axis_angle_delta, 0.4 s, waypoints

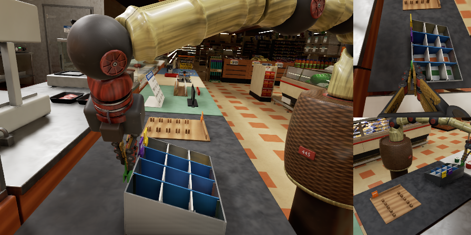R 814 14 181, -21 -48 -85, -92 40 0, 3. Camera 901 475 425, -38 -88 -30, -92 38 6

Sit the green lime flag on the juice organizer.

position: -0.2 -0.3 0.1; gripper: 0.0
